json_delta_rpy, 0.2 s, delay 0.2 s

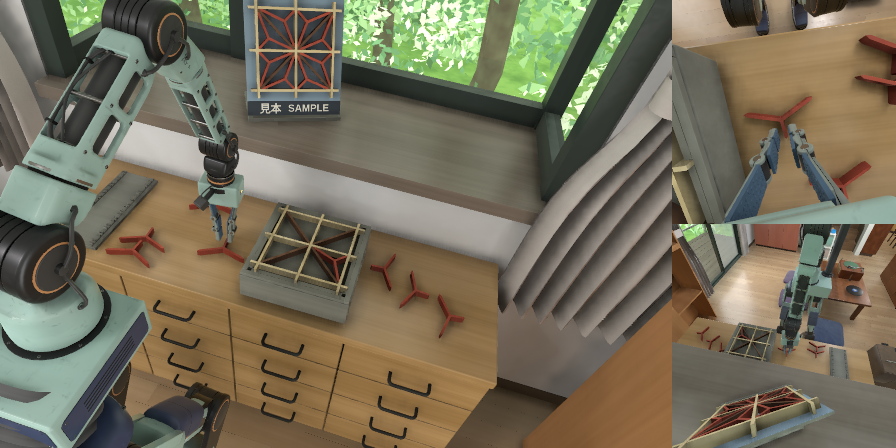R 494 -48 55, -1 0 -100, -13 99 0, 18. Base. Camera -269 -451 934, 71 11 -69, 26 -96 12

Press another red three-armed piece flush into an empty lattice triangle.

{"arm": {"position": {"x": -1.1, "y": -0.8, "z": -11.1}, "rotation": {"roll": -0.1, "pitch": -0.5, "yaw": 0.0}}}
